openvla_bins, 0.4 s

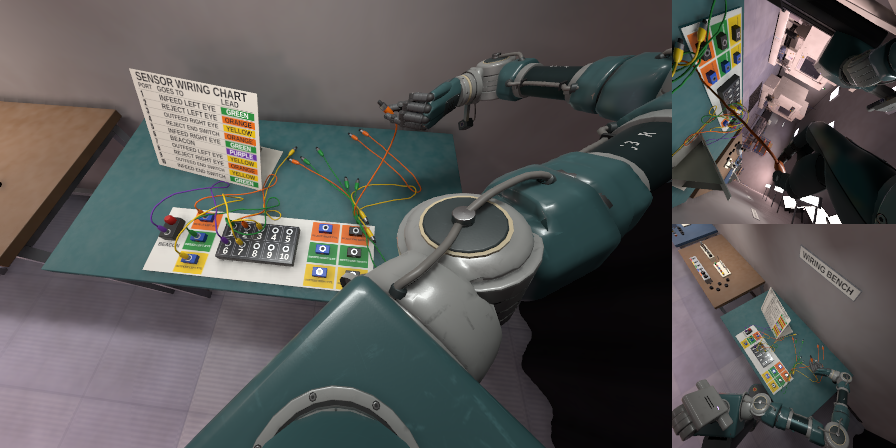R 129 -257 521, -92 -20 33, -33 84 -42, 3, tips 15 33 124, 16 58 126, 7 45 63, -10 43 56, -22 42 51. Base. Head -44 64. Camera 669, 0 -44 -90

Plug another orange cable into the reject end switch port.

132 91 95 154 78 161 0 128 128 128 128 128 128 128 128 128 128 128 128 128 128 128 128 128 128 128 128
